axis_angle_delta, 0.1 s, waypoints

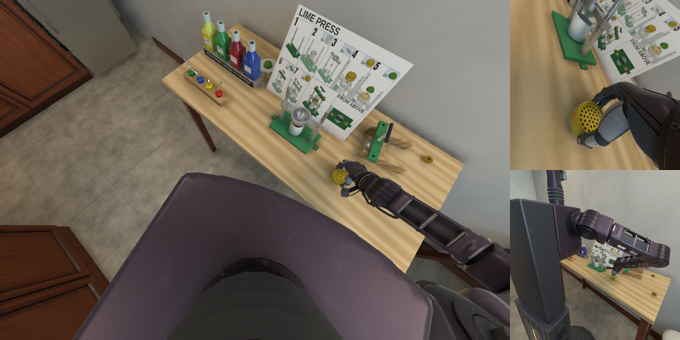R 403 -184 31, 0 0 -100, 90 43 0, 53, tips 13 5 104, 20 71 105, 5 70 105, -8 34 52, -17 33 47. Base. Camera 97 21 642, 28 14 -95, 45 -89 0

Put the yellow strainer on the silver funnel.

position: 0.0 0.0 2.6; rotation: 0.07 -0.38 -0.92 0.9; gripper: 3.9; thumb: 0.1 1.8 -0.1; index: -0.1 -1.0 -0.1; middle: 0.0 -0.9 -0.2; ring: 0.0 0.0 -0.1; little: 0.0 0.0 -0.1
base: 0.0 0.0 0.0
